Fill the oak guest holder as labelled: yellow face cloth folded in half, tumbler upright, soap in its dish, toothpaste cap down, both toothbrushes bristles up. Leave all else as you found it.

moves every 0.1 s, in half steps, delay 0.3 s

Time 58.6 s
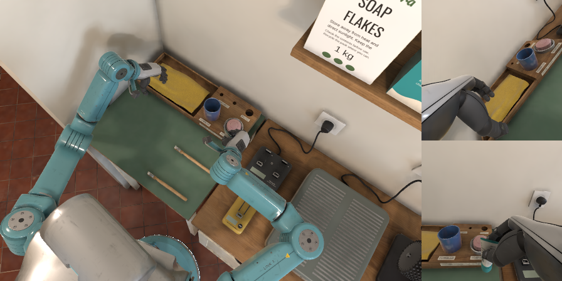C567 R525736353473582550588500547006t515535624i524554626m505558625e567712264 L458734399499600500427499432063t515492624i521415625m504414625e399726341

R552510587501548497500e433494567
R551520585502548499500e422496567
R548530578502544499500
R540534565501538497500t504523491
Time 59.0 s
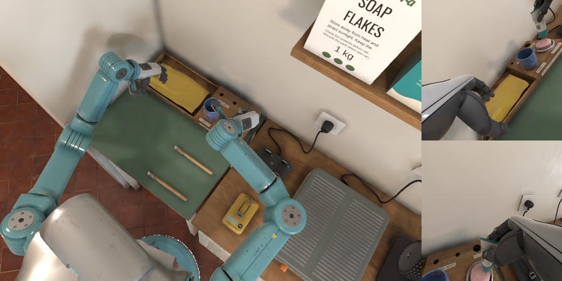C567 R537732371492582556599500513006t515535624i524554626m505558625e557707279 L458734399499600500427499432063t515492624i521415625m504414625e399726341

R525534539501524497500
R511528515
R503518503
hold
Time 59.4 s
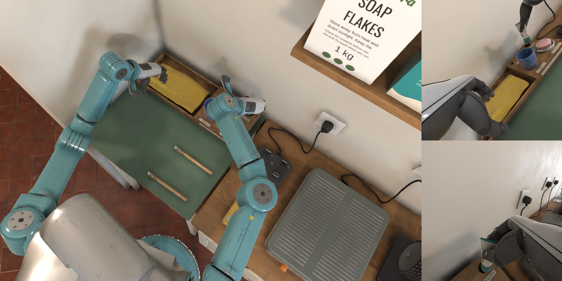C567 R546738386509582556598501482006t516535624i524554626m505558625e539707293 L458734399499600500427499432063t515492624i521415625m504414625e399726341

hold
hold
hold
R504504500501500502500
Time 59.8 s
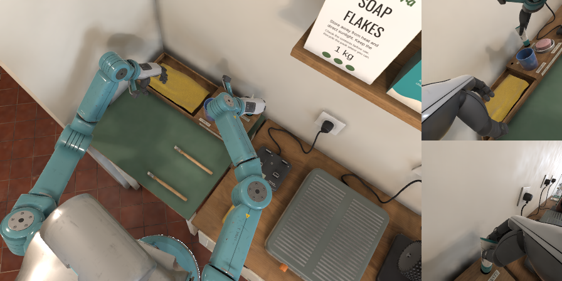C567 R547741387511582556598500481006t516535624i524554626m505558625e535708294 L458734399499600500427499432063t515492624i521415625m504414625e399726341

R505508502
R505510502501500502500t505524491
R503510501501500502500
R502510499
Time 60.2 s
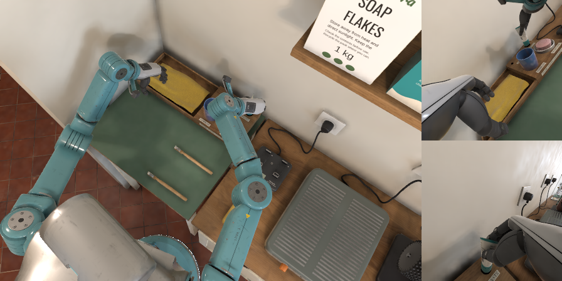C567 R548742387510582556598501481006t516535624i524554626m505558625e535708294 L458734399499600500427499432063t515492624i521415625m504414625e399726341

R500510500
R498510501i496483492m500492497
R498510501
R500508500
